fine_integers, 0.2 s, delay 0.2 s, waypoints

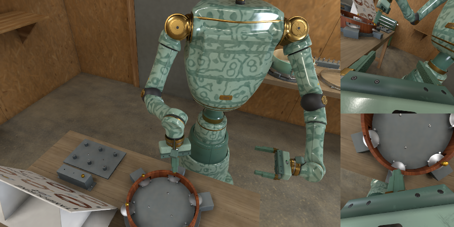R 456 -235 912, 22 5 -97, 19 -98 0, 0. L 382 120 886, -27 -96 -7, -95 26 15, 110. Base. Camera 953 -275 1590, -77 2 -63, -1 100 4
45600,-23487,91226,-30819,-2965,-3523,0,38181,12022,88576,11335,-12862,8607,11000,0,0,0

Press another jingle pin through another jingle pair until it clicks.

45482,-23510,91096,-30798,-2963,-3407,0,38293,11980,88557,11343,-12855,8602,11000,31,43,0
